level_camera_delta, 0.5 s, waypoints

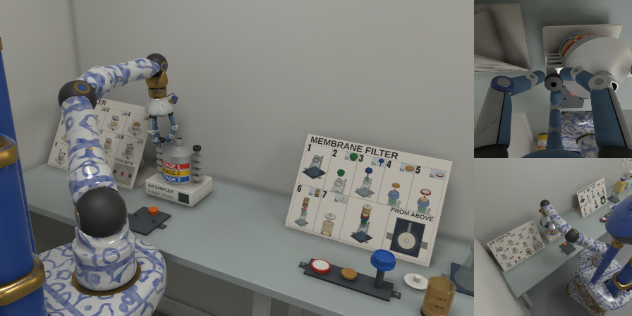R -242 530 1391, 2 100 2, 53 1 -85, 28, tips 0 -22 146, 21 7 146, -15 15 146. Base. Camera 724, 2 39 92, 100 -4 0

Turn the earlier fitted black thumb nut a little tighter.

R500491500499500500514t500493501i504507500m491500501 B500500500
